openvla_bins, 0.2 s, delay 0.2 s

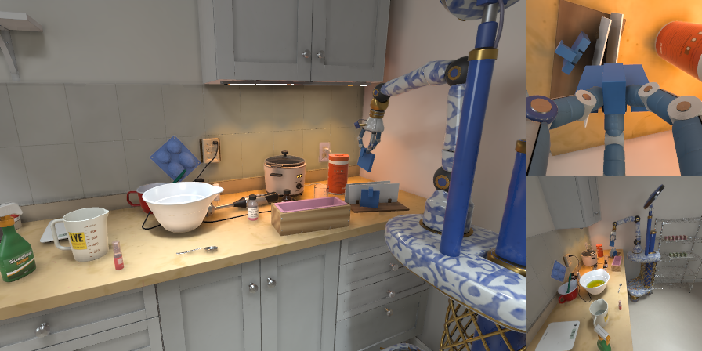R 473 -120 1295, -7 89 45, 18 -43 88, 12, tips 0 -16 146, 15 7 147, -9 5 144. Base. Camera 497, -1 -97 -25

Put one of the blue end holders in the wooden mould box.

119 129 125 130 101 116 0 128 128 127 128 128 128 128 128 128 128 128 128
